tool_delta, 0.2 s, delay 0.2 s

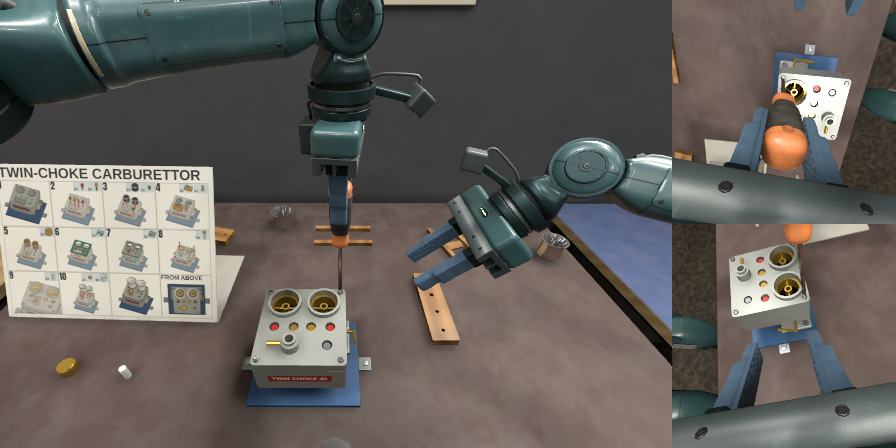R 117 299 299, -72 70 0, 0 -1 100, 43. L 6 223 334, 1 100 0, -14 0 -99, 31. Base. Head 0 37. Camera 518, 0 60 80, 100 0 0

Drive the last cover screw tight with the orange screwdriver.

R500500500 L501499500500500389469 B500500500
